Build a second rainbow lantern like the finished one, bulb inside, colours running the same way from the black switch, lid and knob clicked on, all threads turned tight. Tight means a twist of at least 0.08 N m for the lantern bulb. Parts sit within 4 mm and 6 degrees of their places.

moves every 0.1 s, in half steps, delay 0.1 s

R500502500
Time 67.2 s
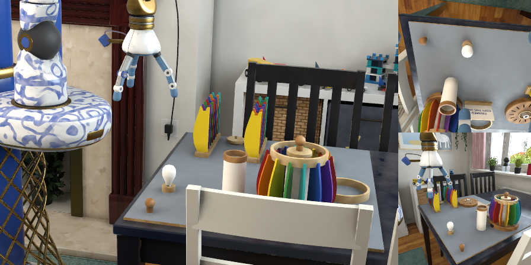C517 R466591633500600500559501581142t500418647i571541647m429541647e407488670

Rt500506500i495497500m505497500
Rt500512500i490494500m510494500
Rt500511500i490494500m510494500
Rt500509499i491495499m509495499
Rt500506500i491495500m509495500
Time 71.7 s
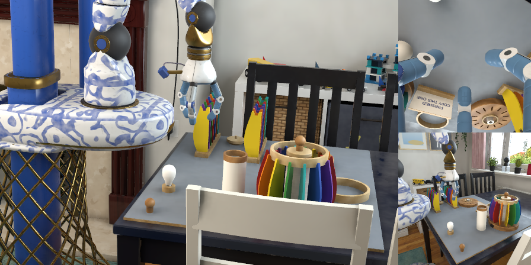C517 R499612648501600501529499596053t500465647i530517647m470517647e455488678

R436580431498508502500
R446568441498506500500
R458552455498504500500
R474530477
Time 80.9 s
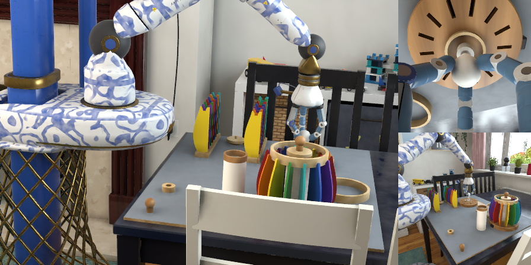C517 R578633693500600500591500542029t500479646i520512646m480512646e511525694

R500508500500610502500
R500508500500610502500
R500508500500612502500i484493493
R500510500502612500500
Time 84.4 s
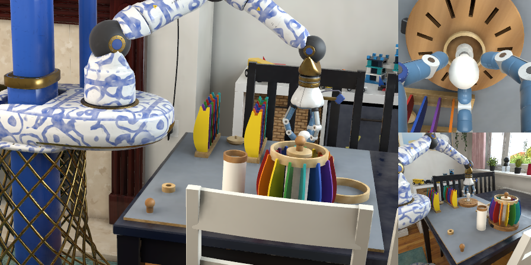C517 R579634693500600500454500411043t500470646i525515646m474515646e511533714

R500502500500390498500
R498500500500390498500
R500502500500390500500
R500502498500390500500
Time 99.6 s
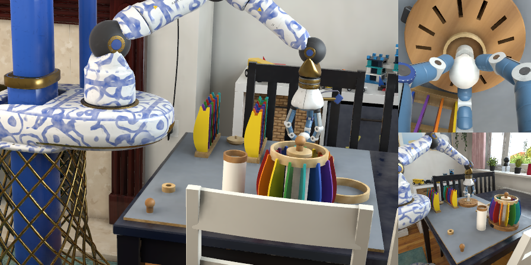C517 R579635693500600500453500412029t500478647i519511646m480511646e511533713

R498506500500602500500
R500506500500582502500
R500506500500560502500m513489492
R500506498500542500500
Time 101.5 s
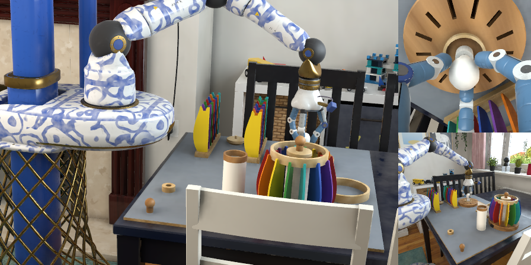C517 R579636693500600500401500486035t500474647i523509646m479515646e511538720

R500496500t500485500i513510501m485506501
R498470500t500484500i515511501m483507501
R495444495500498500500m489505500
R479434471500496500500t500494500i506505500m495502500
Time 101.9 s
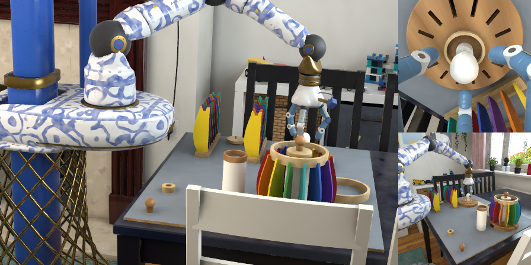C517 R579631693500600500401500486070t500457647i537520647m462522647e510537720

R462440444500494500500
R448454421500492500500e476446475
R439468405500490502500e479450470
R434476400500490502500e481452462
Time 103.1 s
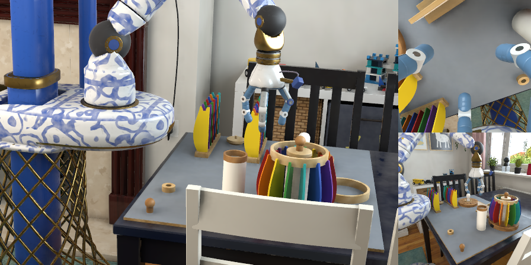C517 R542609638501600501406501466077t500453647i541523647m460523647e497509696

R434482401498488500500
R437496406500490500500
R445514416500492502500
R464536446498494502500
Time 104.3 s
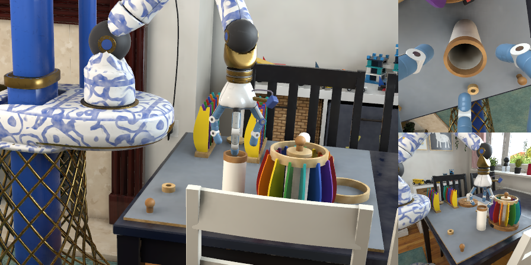C517 R524617613500600500409500457077t500453647i541523647m460523647e499510677

R498558498
R500536500
hold
hold
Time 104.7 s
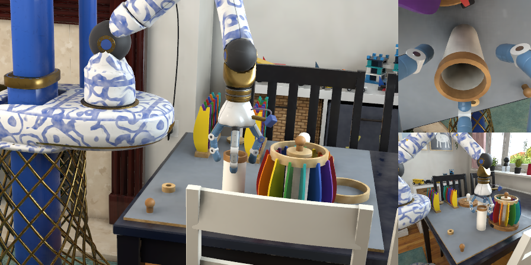C517 R524626612500600500410500457077t500453647i541523647m460523647e504515674

R498502500
Rt500503500i497499500m502499500
Rt500505500i496498500m504497500
Rt500505500i496498500m504497500
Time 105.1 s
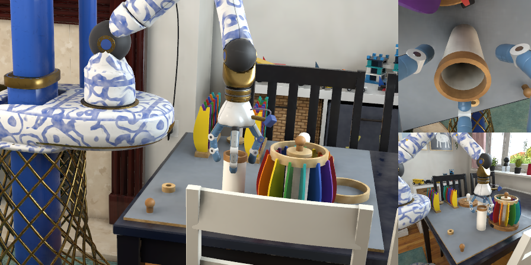C517 R524626612500600500410500457073t500456647i539523647m461523647e503515674

Rt500505500i496497500m505497500
Rt500506500i496497500m505498500
Rt500506500i495497500m505498500
Rt500506500i495498500m505497500
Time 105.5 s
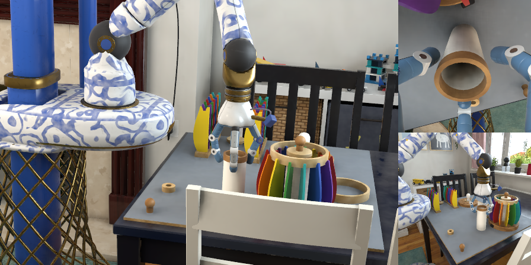C517 R524626612500600500410500457062t500462647i535520647m466520647e503515674

Rt500506500i495497500m505497500
Rt500506500i495497500m505497500
Rt500506500i495497500m505497500
Rt500502499i498499499m502499499
Rt500509497i488493496m512493496
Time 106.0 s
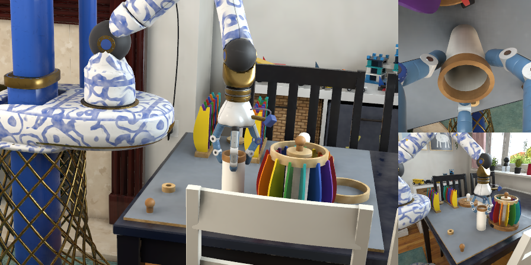C517 R524626612500600500410500457050t500468647i530517647m471517647e503515674

Rt500518493i478487490m522487490
Rt500523490i472484486m528484486
R500496500
R500470500
R504442503i473484487
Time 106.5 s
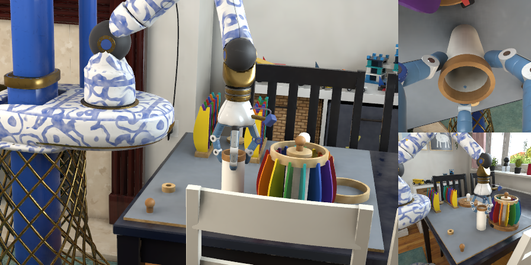C517 R524625612500600500410500457047t500471646i528517646m472516646e503515674

R511424516500496500500
R524424535502490500500
R543442563502484500500
R558464587500480502500
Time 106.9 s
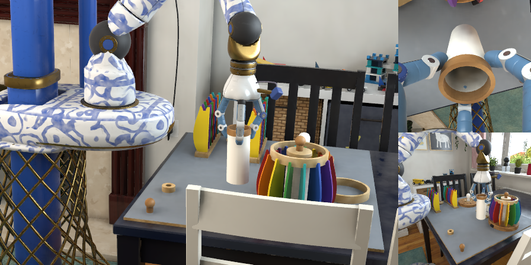C517 R528609617501600500412501453047t500471646i528517646m472516646e497508680

R566478599500476502500
R568480601500476500500
R566482600502476500500
R566482600502474500500
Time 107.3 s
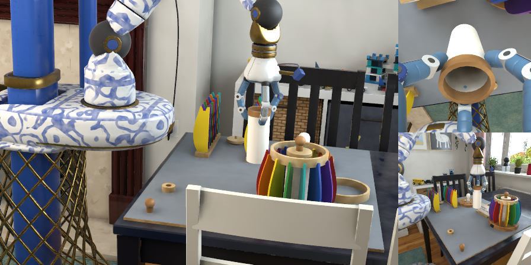C517 R541604638500600499421500439047t500471646i528517646m472516646e493505691

R568484601502474500500e498506542
R568484601502476498500e502510541
R568486601500476498500
R566488599500474498500
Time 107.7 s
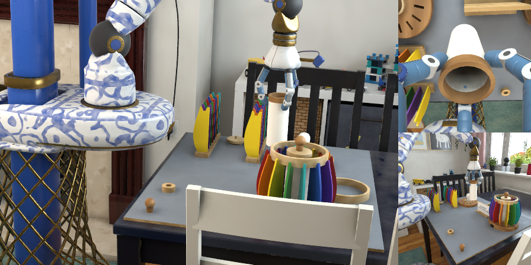C517 R556600659500600500433500426047t500471646i528517646m472516646e493507700

R566492600502474500500
R568492601502476500500
R566492599502476498500
R560494591500478498500
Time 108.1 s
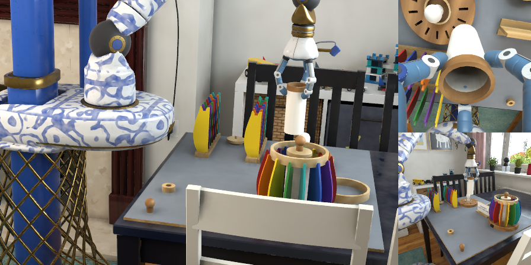C517 R572597683500600500450500413047t500471646i528517646m472516646e498513708

R544506568500482498500
R529518540502490498500
R513514517502496498500t500520492m528485486
hold
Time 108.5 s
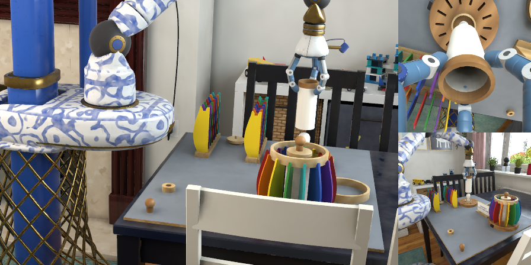C517 R579599693500600500458500409047t500471646i528517646m472516646e502518710

hold
R500502498
R500506498
R498522502498500500500
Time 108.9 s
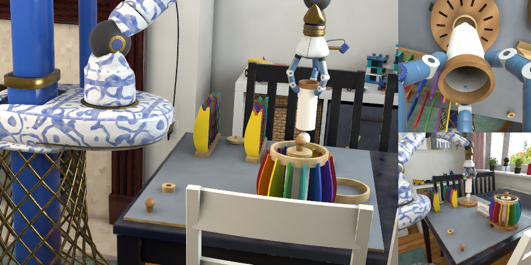C517 R579599693500600500458500409047t500471646i528517646m472516646e501518710

R495540503496500497500
R493552503497500495500
R492558500500500492500
R490558498500500490500e493500515
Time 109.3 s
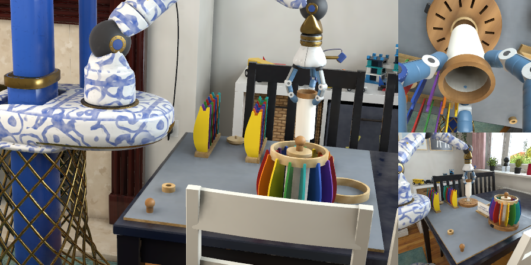C517 R578607693503600498458500409047t500471646i528517646m472516646e502519712

R490550498500500492500
R494530499
R498512500500500498500
hold
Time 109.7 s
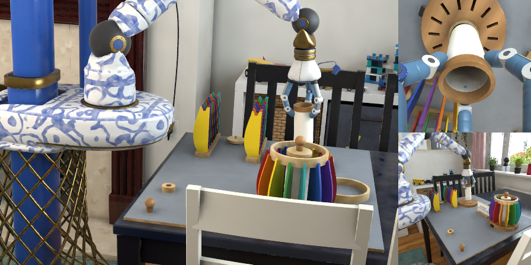C517 R577616693507600499458502409047t500471646i528517646m472516646e501520714

hold
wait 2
R500506502
R502510502
R500512500
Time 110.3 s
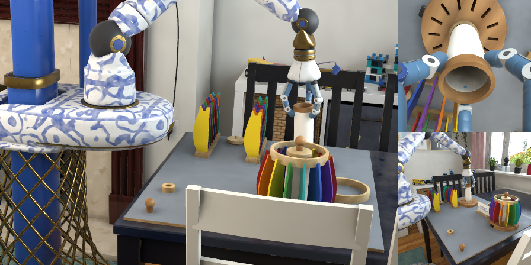C517 R577616693508600499458502409047t500471646i528517646m472516646e501520714

R500510500
R498506500
R496504499
R494502499
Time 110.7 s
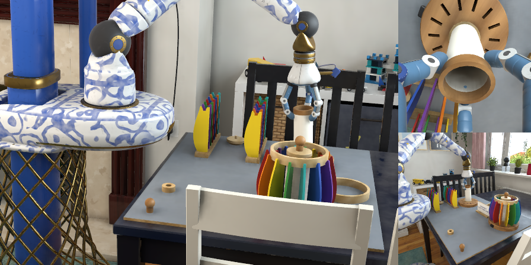C517 R577618694507600499458502409047t500471646i528517646m472516646e502521715

R494502501
R496504499i472485487
R500508500500500502500
R506508499498500508500
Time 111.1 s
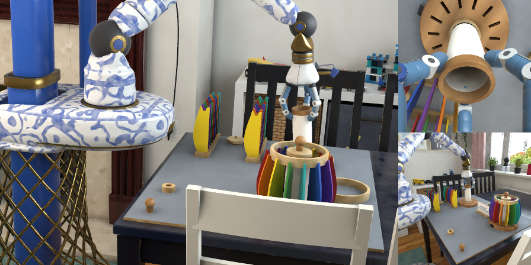C517 R576618694508600499458502409047t500471646i528517646m472516646e501520715

R512508500500500510500
R514508501500500510500
R512510500500500510500
hold
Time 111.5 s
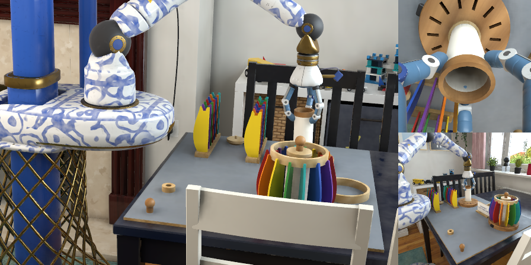C517 R578619694502600498458499409047t500471646i528517646m472516646e505524714

hold
hold
Rt500510497i485492495m515492495
Rt500500501i499500500m501500500
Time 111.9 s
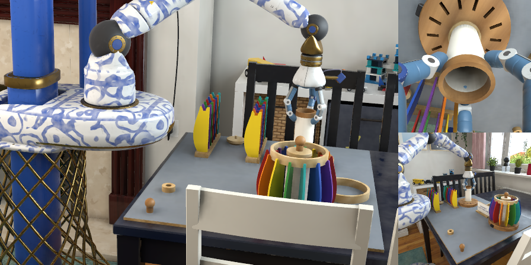C517 R579620694499600498458498409047t500471646i528517646m472516646e507526714

R500504500t500499500i501500500m499500500
Rt500499499i501501500m499501500
Rt500499499i501501500m499501500
Rt500498500i502501500m498501500
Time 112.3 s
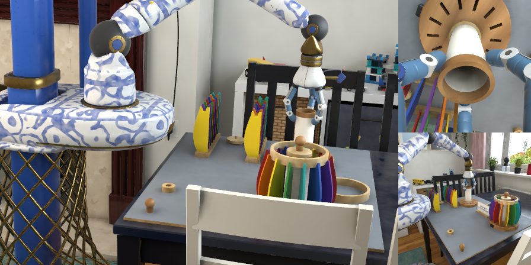C517 R579620694499600498458498409051t500468646i530518646m470517647e507527714

Rt500490500i507504500m493504500
Rt500488500i508504500m492504500
Rt500491500i506503500
R500498500m497502500
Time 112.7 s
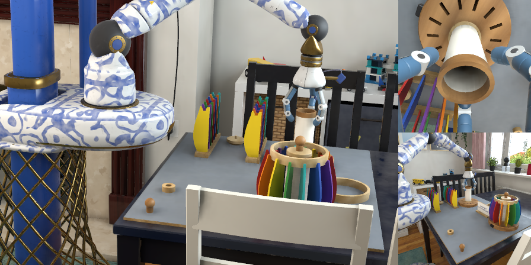C517 R579620694499600498458498409068t500458646i537521647m464521647e507527714

R500478500
R500458500
R500448500
R500454498
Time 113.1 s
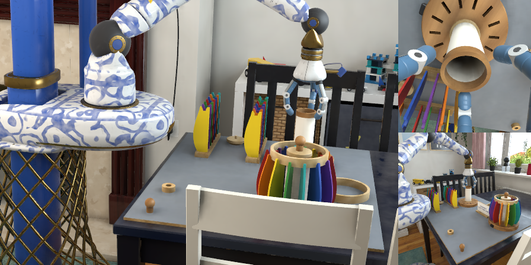C517 R579612694500600498458498409071t500456646i538522647m462522647e505523713

R500474500500500502500
R500492500
hold
hold
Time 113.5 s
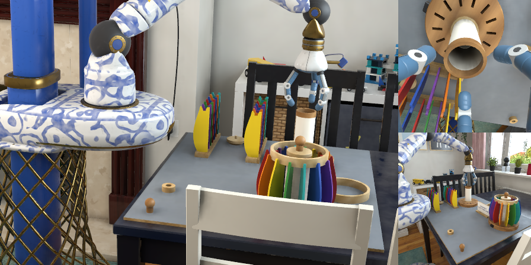C517 R579609694499600498458498409071t500456646i538522647m462522647e504522713

R477496516500468500500t500502500i498499500m502498500
R455490532500434500500t500508500i493496500m507496500
R436490545502408500500t500512500i490494500m510494500
R429494549502398502500t500512500i490494500m511494500
